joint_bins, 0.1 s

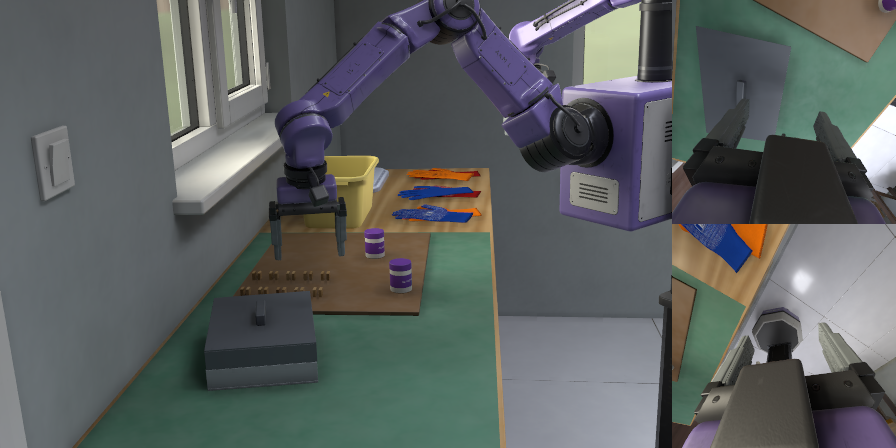R joints 156 0 15 94 14 -74 38, 513 -151 241, 0 0 -100, 0 -100 0, 94. L joints 155 24 -77 97 53 -72 -106, 219 671 182, 14 -7 -99, -50 -87 -1, 94. Torso joints 709. Base. Camera -914 1364 604, 80 -53 -28, -56 -83 -5

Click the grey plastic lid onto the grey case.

done
